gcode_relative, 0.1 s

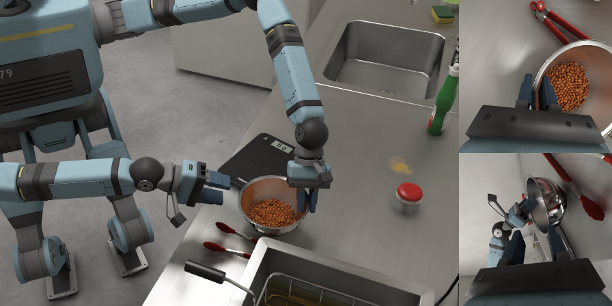R 652 341 127, 32 88 -34, -12 -32 -94, 42. L 725 526 67, 44 -24 -86, -39 -92 6, 16. Camera 1401 62 956, -69 28 -67, 38 92 -1

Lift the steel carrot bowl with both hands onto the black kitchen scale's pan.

T1 G91 G1 X0.7 Y1.7 Z-2.1
T2 G91 G1 X0.0 Y0.1 Z0.0 A0.0 B0.0 C0.0 S0.0
